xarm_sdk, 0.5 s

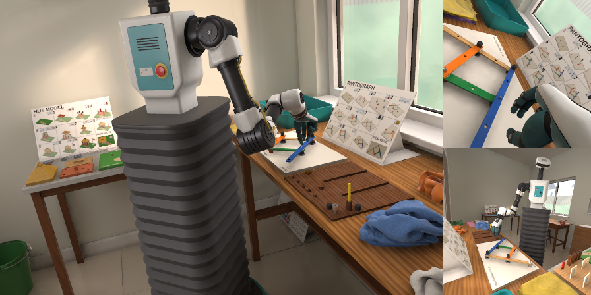R 385 -323 107, 0 0 -100, 99 -15 0, 25, tips 14 27 124, 24 67 125, 6 67 125, -10 40 66, -22 39 60. Base. Camera -1038 -735 634, 82 46 -34, 45 -89 -12
arm.set_servo_cartesian([384.6, -323.1, 107.1, 179.8, 0.0, 81.1])
arm.set_gripper_position(222)
arm.move_thumb(14.4, 26.9, 123.9)
arm.move_index(24.0, 66.8, 125.1)
arm.move_middle(6.3, 67.0, 124.8)
arm.move_ring(-10.2, 40.4, 66.4)
arm.move_little(-21.6, 38.7, 59.9)
base.move(0.0, 0.0, 0.0)

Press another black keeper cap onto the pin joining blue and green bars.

arm.set_servo_cartesian([384.5, -323.1, 106.9, 179.8, -0.1, 81.1])
arm.set_gripper_position(221)
arm.move_thumb(14.5, 27.3, 123.9)
arm.move_index(23.9, 66.1, 125.2)
arm.move_ring(-10.3, 40.5, 65.9)
arm.move_little(-21.4, 38.6, 60.0)
base.move(0.0, 0.0, -9.3)
